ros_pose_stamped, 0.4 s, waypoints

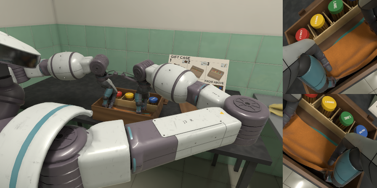R 637 -249 841, -43 -1 -90, 90 1 -43, 8, tips 21 37 153, 24 79 155, 9 54 91. L 650 -60 842, -43 6 -90, -89 14 43, 8, tips 21 -38 153, 23 -79 155, 9 -54 92. Base. Camera -124 -430 1334, 88 20 -43, 23 -97 3
right_pose: {position: {x: 0.6366, y: -0.2492, z: 0.8409}, orientation: {x: -0.687, y: -0.693, z: 0.158, w: 0.153}}
right_gripper: {position: 0.0084}
right_thumb: {thumb_x: 0.0213, thumb_y: 0.0375, thumb_z: 0.1529}
right_index: {index_x: 0.0235, index_y: 0.0785, index_z: 0.1547}
right_middle: {middle_x: 0.0088, middle_y: 0.0540, middle_z: 0.0908}
left_pose: {position: {x: 0.6502, y: -0.0596, z: 0.8423}, orientation: {x: 0.635, y: -0.740, z: -0.167, w: 0.145}}
left_gripper: {position: 0.0078}
left_thumb: {thumb_x: 0.0214, thumb_y: -0.0380, thumb_z: 0.1530}
left_index: {index_x: 0.0235, index_y: -0.0788, index_z: 0.1547}
left_middle: {middle_x: 0.0088, middle_y: -0.0537, middle_z: 0.0924}
base: {forward: 0.0000, left: 0.0000, turn_left: 0.000}

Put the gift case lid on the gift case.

right_pose: {position: {x: 0.6366, y: -0.2492, z: 0.8439}, orientation: {x: -0.687, y: -0.693, z: 0.158, w: 0.153}}
right_gripper: {position: 0.0087}
right_thumb: {thumb_x: 0.0215, thumb_y: 0.0375, thumb_z: 0.1530}
right_index: {index_x: 0.0233, index_y: 0.0785, index_z: 0.1547}
right_middle: {middle_x: 0.0088, middle_y: 0.0542, middle_z: 0.0921}
left_pose: {position: {x: 0.6502, y: -0.0596, z: 0.8453}, orientation: {x: 0.635, y: -0.740, z: -0.167, w: 0.145}}
left_gripper: {position: 0.0088}
left_thumb: {thumb_x: 0.0215, thumb_y: -0.0380, thumb_z: 0.1533}
left_index: {index_x: 0.0231, index_y: -0.0794, index_z: 0.1544}
left_middle: {middle_x: 0.0088, middle_y: -0.0536, middle_z: 0.0928}
